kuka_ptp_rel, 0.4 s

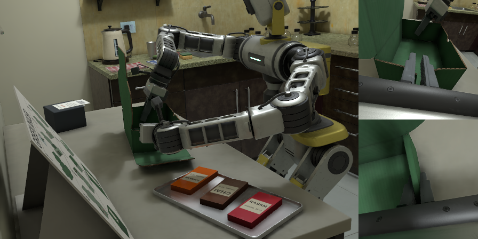R joints 103 26 -101 106 -109 79 -94, 494 -68 41, 47 -3 -88, -5 -100 0, 9. L joints 75 52 -86 75 -13 68 -104, 501 147 67, -4 -98 -17, -99 6 -12, 12. Torso joints 300. Base. Camera 731 1276 447, -25 -92 -30, -96 28 -7

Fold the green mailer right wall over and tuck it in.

R: PTP_REL {A1 -0.10, A2 -0.17, A3 -0.39, A4 -0.28, A5 0.12, A6 0.40, A7 -0.45}
R: GRIP(8.2)
L: GRIP(12.3)
